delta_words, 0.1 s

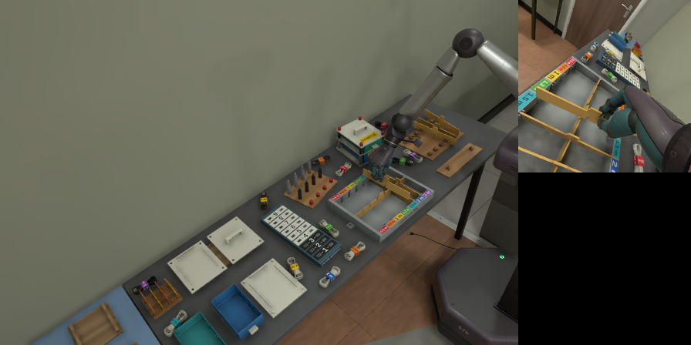R 347 1193 1238, -4 100 -7, -78 -8 -62, 0, tips 14 38 124, 24 51 126, 6 53 125, -11 43 56, -22 42 51. Base. Camera 1298, -8 66 74, 99 12 0

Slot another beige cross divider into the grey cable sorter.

R left 3 down 11 near 3 tipaway 0t501510497i498494498m499496498r500500500l500500500 B500500500
